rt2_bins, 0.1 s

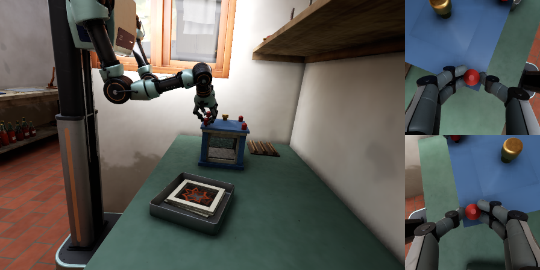R 504 -78 233, 16 52 -84, 96 -29 0, 17, tips 0 -18 145, 12 16 146, -12 16 147. L 524 103 231, 10 -45 -89, -98 -22 0, 16, tips 0 17 145, 12 -16 146, -12 -16 146. Base. Camera 441 -1026 437, 5 96 -28, 100 -3 7

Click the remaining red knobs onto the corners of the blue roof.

0 128 128 126 128 128 128 251 128 128 128 128 128 128 128 128 128 128 128 126 128 128 128 252 128 128 128 128 128 128 128 128 128 128 128 128
